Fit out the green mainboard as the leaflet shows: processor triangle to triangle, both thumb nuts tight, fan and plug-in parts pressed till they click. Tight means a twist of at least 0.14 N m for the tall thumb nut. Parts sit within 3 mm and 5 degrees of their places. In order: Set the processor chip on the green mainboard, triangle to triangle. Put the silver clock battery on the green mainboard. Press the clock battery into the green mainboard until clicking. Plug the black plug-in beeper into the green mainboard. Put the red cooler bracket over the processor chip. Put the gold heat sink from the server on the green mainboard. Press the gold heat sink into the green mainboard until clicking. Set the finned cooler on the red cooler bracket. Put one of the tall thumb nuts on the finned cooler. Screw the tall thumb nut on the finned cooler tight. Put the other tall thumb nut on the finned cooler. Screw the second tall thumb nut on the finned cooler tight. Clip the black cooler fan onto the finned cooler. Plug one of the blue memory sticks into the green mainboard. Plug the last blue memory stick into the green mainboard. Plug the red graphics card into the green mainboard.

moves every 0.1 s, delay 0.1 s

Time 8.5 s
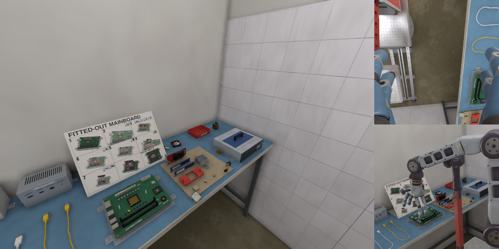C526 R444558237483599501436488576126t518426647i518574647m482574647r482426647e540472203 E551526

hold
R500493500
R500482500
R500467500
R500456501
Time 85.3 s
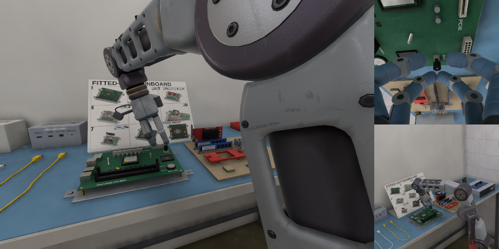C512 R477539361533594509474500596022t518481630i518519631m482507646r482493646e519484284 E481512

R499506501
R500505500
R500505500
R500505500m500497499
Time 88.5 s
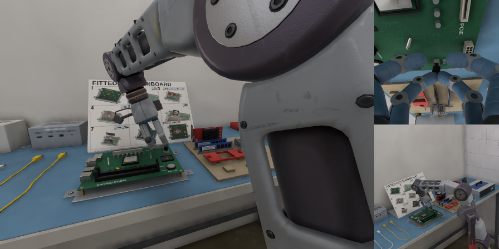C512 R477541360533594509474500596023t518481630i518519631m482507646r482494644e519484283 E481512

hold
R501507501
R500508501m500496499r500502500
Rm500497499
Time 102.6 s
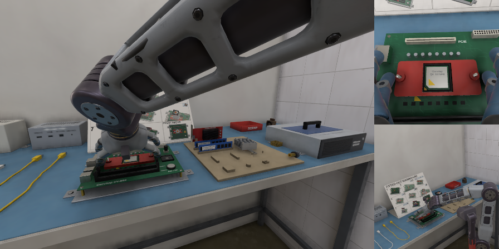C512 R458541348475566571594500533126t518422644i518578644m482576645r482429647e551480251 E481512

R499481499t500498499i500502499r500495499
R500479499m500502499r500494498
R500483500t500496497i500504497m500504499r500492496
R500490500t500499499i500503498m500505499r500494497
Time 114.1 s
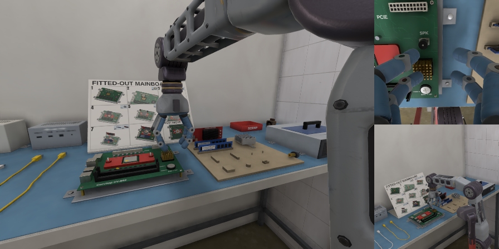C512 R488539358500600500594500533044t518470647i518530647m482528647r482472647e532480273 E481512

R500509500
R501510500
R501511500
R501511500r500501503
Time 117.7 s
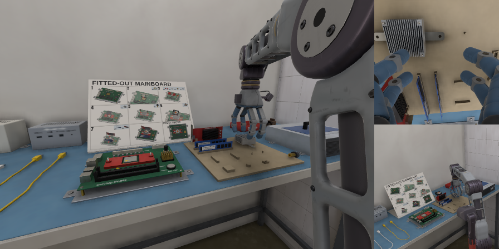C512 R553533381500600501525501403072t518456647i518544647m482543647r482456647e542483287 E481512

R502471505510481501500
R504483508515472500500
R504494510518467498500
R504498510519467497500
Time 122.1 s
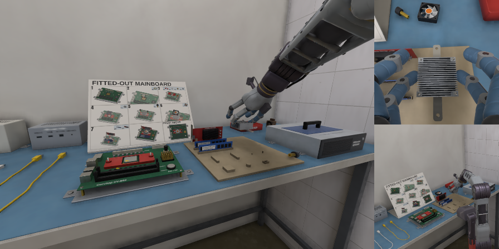C512 R547523391473572563593502538072t518456647i518544647m482535649r482466649e539479260 E481512

R447492474490471503500
R446494474490470504500
R446495475491470504500
R446496475493471504500
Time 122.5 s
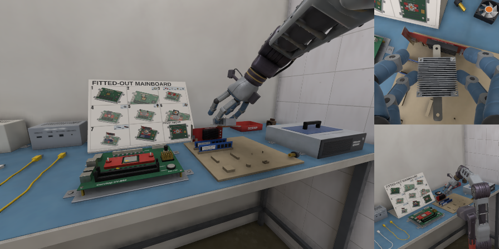C512 R525520380450578538571512569072t518456647i518544647m482535649r482466649e540479263 E481512

R446495475495471504500
R445495474497472504500
R445496474499472504500
R445496474502473504500
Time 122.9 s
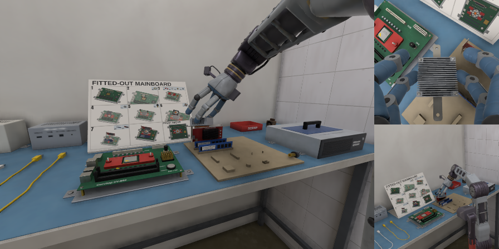C512 R503518369437577512540519590072t518456647i518544647m482535649r482466649e539480267 E481512

R445496475504474505500
R445496474506474506500
R445496474507475506500
R445498474507475506500
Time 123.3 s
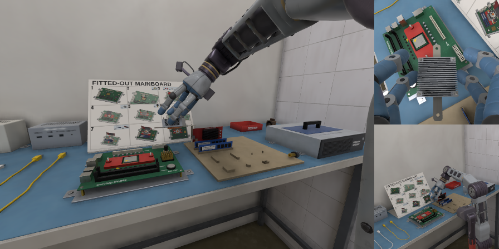C512 R481516358432573493504513599072t518456647i518544647m482535649r482466649e538480269 E481512

R445502474507476507500
R450515477507478507500
R458526480506482506500
R475535489503489504500
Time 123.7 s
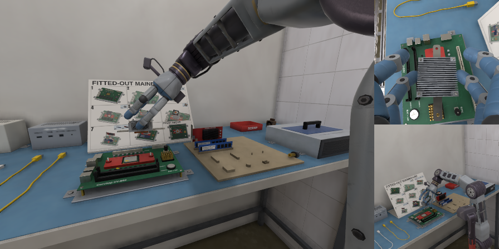C512 R461519347431569479473503596072t518456647i518544647m482535649r482466649e535480271 E481512

R490535496
R499524500
hold
hold
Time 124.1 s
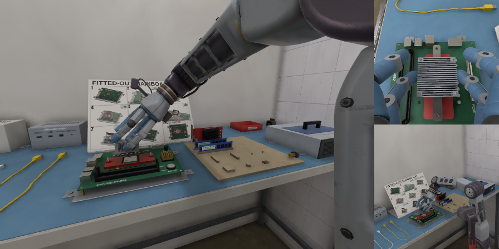C512 R456531345430567475467501594072t518456647i518544647m482535649r482466649e534480272 E481512

hold
R501500501
R502501502
R503503502
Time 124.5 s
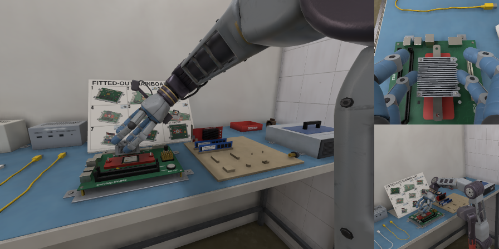C512 R457531346430567475467501594072t518456647i518544647m482535649r482466649e534480273 E481512

R502504501
R501505500
R500505500
R500506500
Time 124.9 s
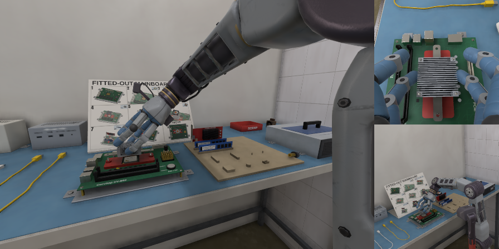C512 R457533346430567475467500594072t518456647i518544647m482535649r482466649e534480273 E481512

R500506500
R500505500
R500505500
R500505500
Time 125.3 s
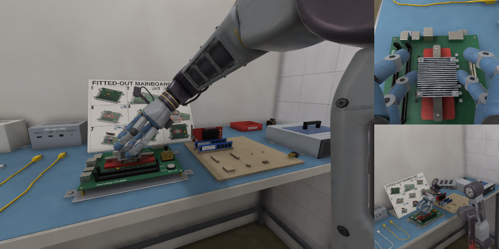C512 R457535346430567475467501594072t518456647i518544647m482535649r482466649e534480273 E481512

R500505500
R500504500
hold
R500499500
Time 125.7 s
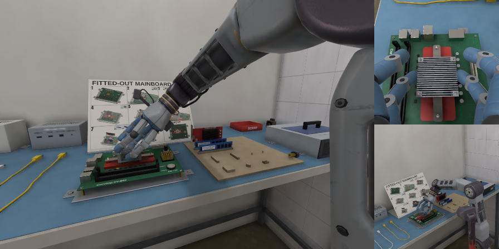C512 R457536346430567475467500594072t518456647i518544647m482535649r482466649e534480273 E481512

hold
R500500500
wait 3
Rm500509500r500491500
Rm500515499r500485499
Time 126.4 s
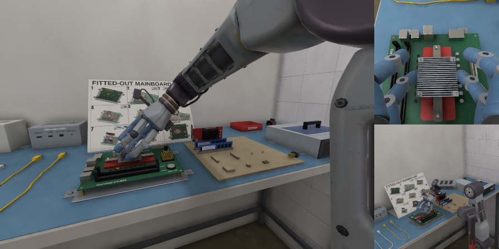C512 R457536346430567475467500594072t518456647i518544647m482536649r482465649e534480273 E481512

Rm500519499r500481499
Rm500509499r500491499
Rm500498499r500502499
Rm500493499r500507499
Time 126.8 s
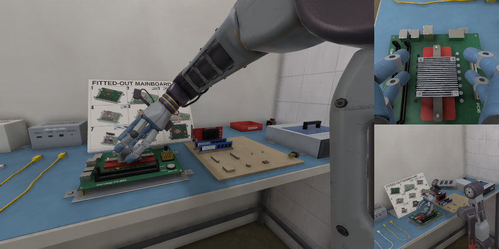C512 R457536346430567475467501594072t518456647i518544647m482549648r482451648e534480273 E481512

Rm500494499r500506499
Rm500496499r500503499
hold
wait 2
R500497500t500498500i500502500m500503500r500497500
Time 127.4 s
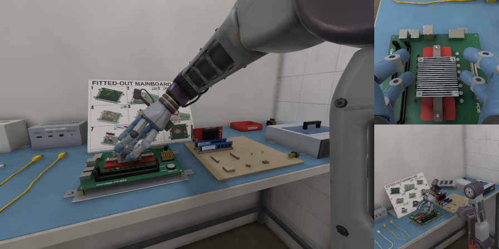C512 R457536346430567475467501594072t518456647i518544647m482543647r482457647e534480273 E481512

R500493500
R500487500
R500483500
R500480500
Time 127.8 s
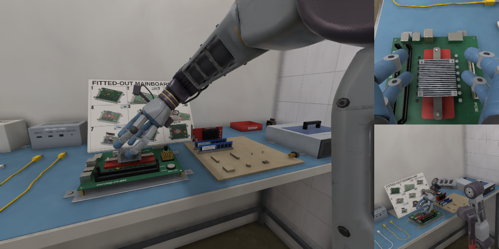C512 R457531346430567475467501594075t518454647i518546647m482545647r482455647e534480273 E481512

R500480500
R500486500
hold
hold
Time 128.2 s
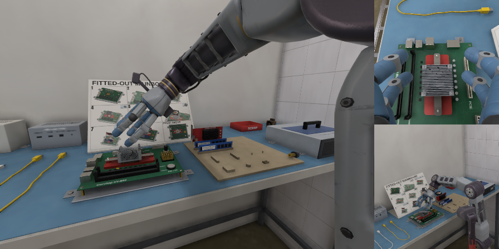C512 R457526346431568475467500594075t518454647i518546647m482545647r482455647e534480272 E481512

hold
R508485501499504499500t500497500i500503500m500504500r500496500
R518471502498510498500t500493500i500507500m500507500r500492500
R537472503495521496500t500490500i500510500m500510500r500490500
R551487505492530495500t500489500i500511500m500511500r500489500
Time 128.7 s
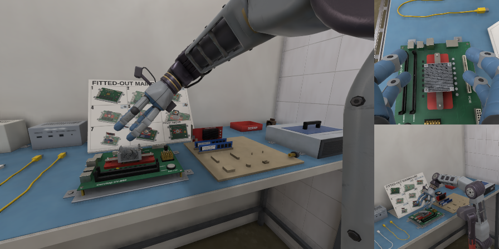C512 R462519347430568480475503597084t518450647i518550647m482550647r482450647e537480267 E481512

R561497506491536496500t500489500i500512500m500512500r500489500
R562502507492537496500t500489500i500512500m500512500r500488500
R562504507493538497500t500489500i500512500m500512500r500488500
R562505507493538498500t500492501i500511500m500511500r500488500
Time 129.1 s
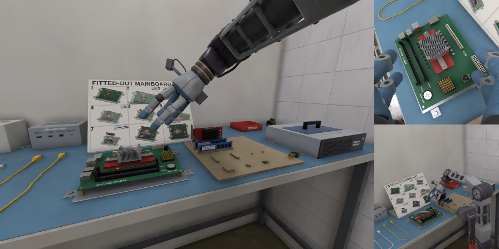C512 R486518350430571506524515596113t518435647i518564647m482564647r482436647e540480250 E481512

R562505506493538499500t500490499i500511498m500511498r500489498
R561505507493538499500t500488496i500510496m500510496r500490496
R561505507491538499500t500487493i500511494m500510494r500490494
R561506508489537499500t500488493i500511493m500511493r500489493
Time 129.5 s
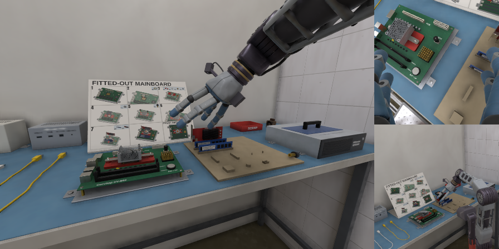C512 R511519354441574533568523569126t518422645i518578644m482578645r482422645e536481238 E481512

R561507509486537499500t500489492i500511492m500511492r500489492
R559509509483536498500t500494495r500492494
R558510510480534499500t500497497
R556510510478533499500
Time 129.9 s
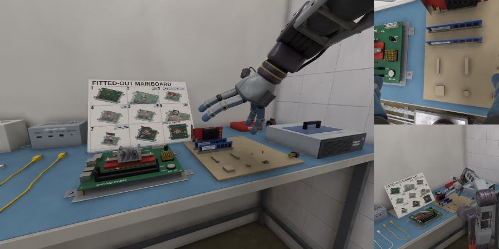C512 R535522358461582541592532523126t518410636i518589637m482589637r482411637e534481242 E481512

R555510510477532500500
R554510510476532500500
R554511510476532500500
R553512510476532500500
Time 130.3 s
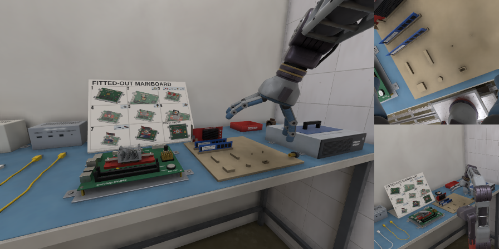C512 R557526361475593527590532471126t518409636i518590636m482590636r482410636e539479258 E481512

R553512510476532501500
R553512511476532501500
R553514511476532500500
R550518510478530499500
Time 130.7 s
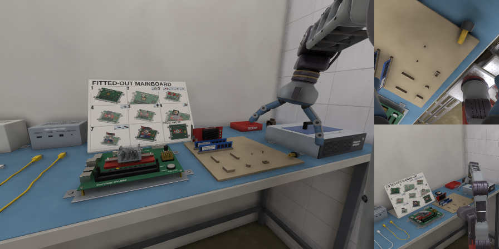C512 R579531364481598505567516427126t518409636i518590636m482590636r482410636e550482280 E481512

R538525507483522499500
R523527504490513500500
R509519502495506500500
R503508501
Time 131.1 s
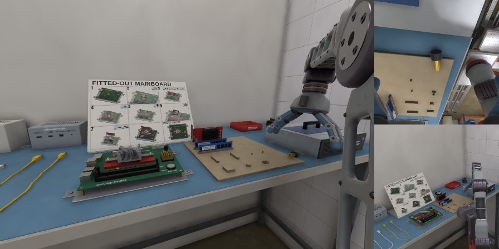C512 R592541366480598490544499410126t518409636i518590636m482590636r482410636e557486291 E481512

hold
hold
Rm500493506r500507506
Rm500480509r500520509
Rm500480509r500520509
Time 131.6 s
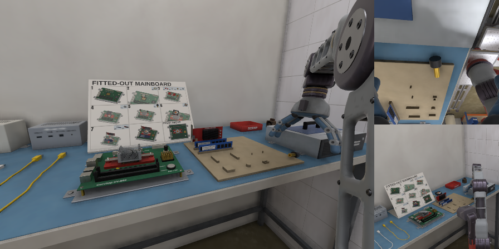C512 R592541367481598489543498410126t518409636i518590636m482587638r482412638e557486291 E481512

Rm500479508r500521508
Rm500479505r500521505
Rm500479504r500521504
Rm500479503r500521503
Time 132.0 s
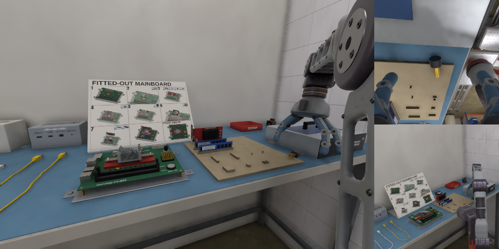C512 R592541367481598489543498410126t518410636i518590636m482560648r482439648e557486291 E481512

Rm500479501r500521501
Rm500479500r500521500
Rm500482498r500518498
Rm500487497r500513497
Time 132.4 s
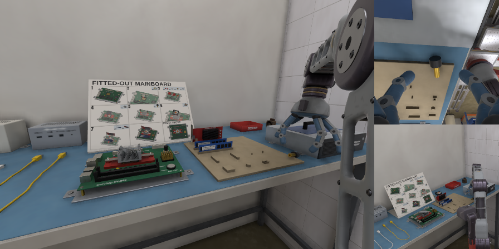C512 R592541367481598489543498410126t518410636i518590636m482535649r482464650e557486291 E481512

Rm500492497r500509497
hold
R499506500502500498500
R498516500504499494500m500499500
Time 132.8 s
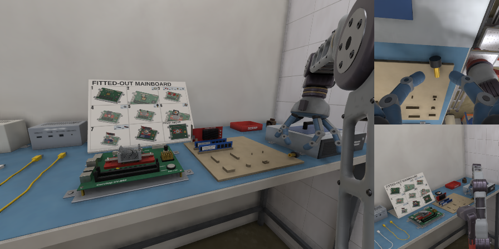C512 R592542367481598489543498410126t518410636i518590636m482525646r482475646e557485290 E481512

R498521500504499493500
R499520501
R500513500
R500506500
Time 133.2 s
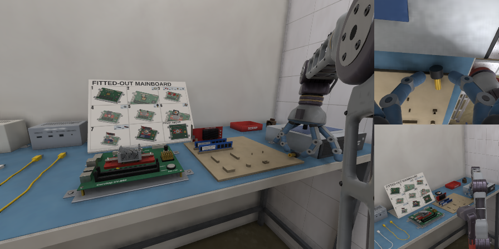C512 R592549367488599493544499410126t518410636i518590636m482525646r482476646e555484287 E481512

R500501500
Rr500500501
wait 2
Rr500499501
R501500500r500498501
hold
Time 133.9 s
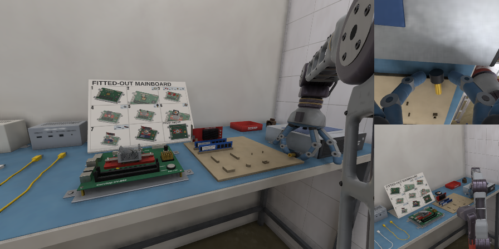C512 R592550367487599493544499410126t518410636i518590636m482525646r482476647e555484287 E481512

Rr500498500
Rr500500499
hold
Rr500501499
Rm500488500r500511500
Rm500484497r500516497
Rm500484496r500516496
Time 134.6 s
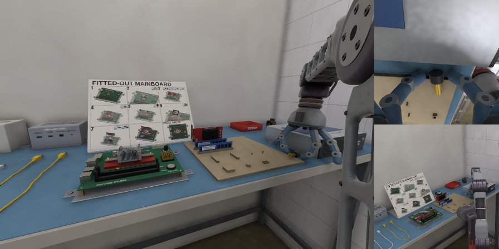C512 R592550367488599493544499410126t518410636i518590636m482520647r482479647e555484287 E481512

Rm500483494r500517494
Rm500481492r500519492
Rm500482492
hold
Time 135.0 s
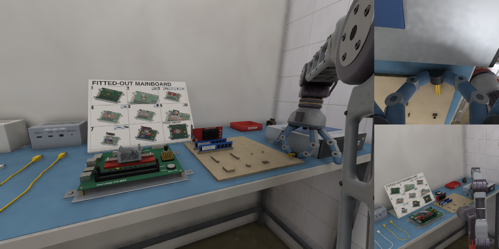C512 R592550367488599493544499410126t518409636i518590636m482515646r482484646e555484287 E481512

hold
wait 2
R500486500
R497473500502498500500
R482466497508489503500
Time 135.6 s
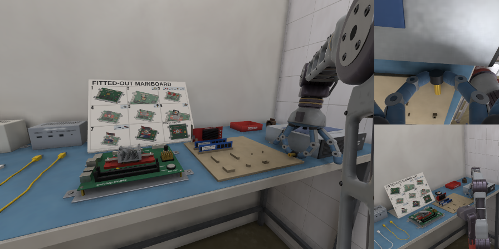C512 R592546367488599493544499410126t518409636i518590636m482515646r482483646e554484287 E481512

R466469494514479506500
R455475493518472507500
R452484493520470507500
R451490493521469508500
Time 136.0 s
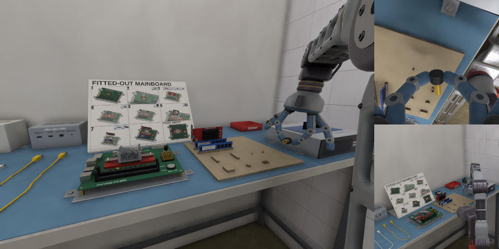C512 R578535365480598508568519429126t518409636i518590636m482515646r482483646e547481274 E481512

R451491492522470508500
R451492493522470508500
R450492493523470508500
R450493493523470508500
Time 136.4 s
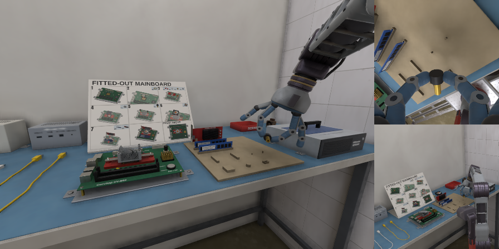C512 R558531363464590525586543471126t518409636i518590636m482515646r482483646e539479260 E481512

R450493493523471509500
R450493493523471509500
R449493494524471510500
R448492494525472511500
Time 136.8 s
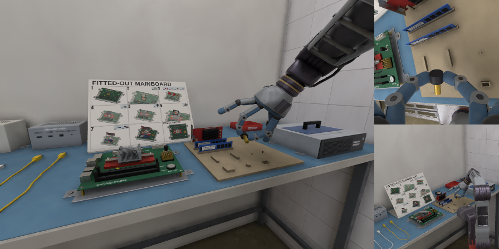C512 R538528360442575532582553522126t518409636i518590636m482515646r482483646e536480251 E481512

R448493494525473512500
R447492494525474513500
R447492494525474513500
R446493494525475515500
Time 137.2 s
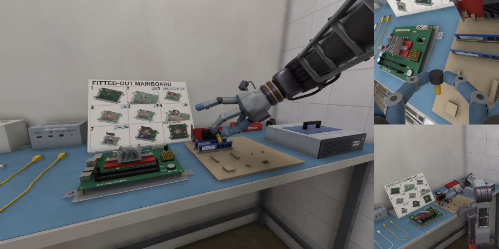C512 R516524357421553529557549566126t518409636i518590636m482515646r482483646e536480249 E481512

R445493494526476516500
R444493495527478518500
R443494495527480519500
R442498494527481520500
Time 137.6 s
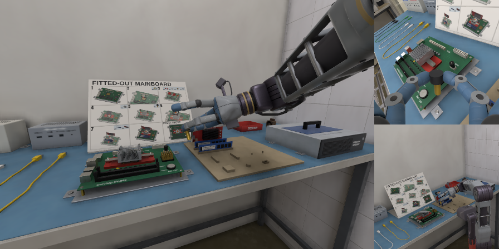C512 R493520354405526516523528593126t518409636i518590636m482515646r482483646e539479255 E481512

R445504495526484520500
R462517497518490515500
R481526499509495508500
R494521500
